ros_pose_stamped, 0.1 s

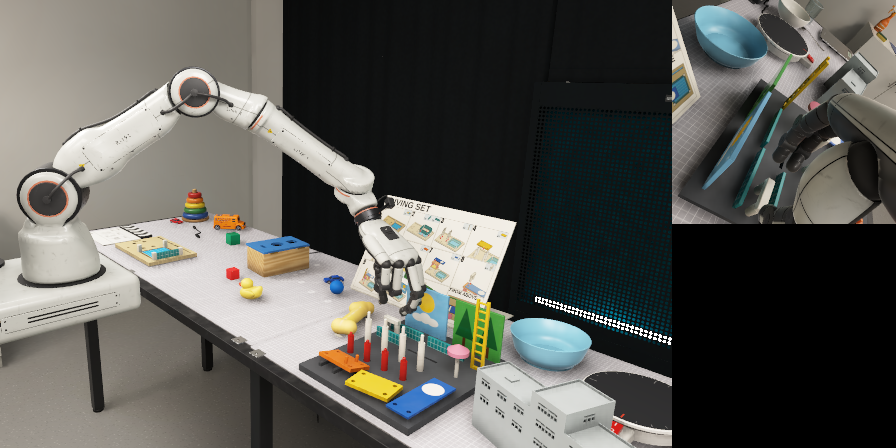R 642 -444 100, -1 0 -100, -3 -100 0, 53, tips 21 29 176, 33 104 178, 9 104 177, -14 58 94, -30 56 84. Base. Camera -280 -1204 587, 67 70 -25, 73 -68 3
pose: {position: {x: 0.6423, y: -0.4444, z: 0.0999}, orientation: {x: -1.000, y: 0.016, z: 0.003, w: 0.000}}
gripper: {position: 0.0529}
thumb: {thumb_x: 0.0209, thumb_y: 0.0295, thumb_z: 0.1763}
index: {index_x: 0.0335, index_y: 0.1036, index_z: 0.1776}
middle: {middle_x: 0.0090, middle_y: 0.1038, middle_z: 0.1773}
ring: {ring_x: -0.0140, ring_y: 0.0576, ring_z: 0.0937}
little: {little_x: -0.0303, little_y: 0.0556, little_z: 0.0845}
base: {forward: 0.0000, left: 0.0000, turn_left: 0.000}

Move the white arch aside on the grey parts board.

pose: {position: {x: 0.6420, y: -0.4425, z: 0.0877}, orientation: {x: -1.000, y: 0.013, z: 0.003, w: 0.004}}
gripper: {position: 0.0530}
thumb: {thumb_x: 0.0210, thumb_y: 0.0293, thumb_z: 0.1763}
ring: {ring_x: -0.0141, ring_y: 0.0576, ring_z: 0.0932}
little: {little_x: -0.0300, little_y: 0.0556, little_z: 0.0846}
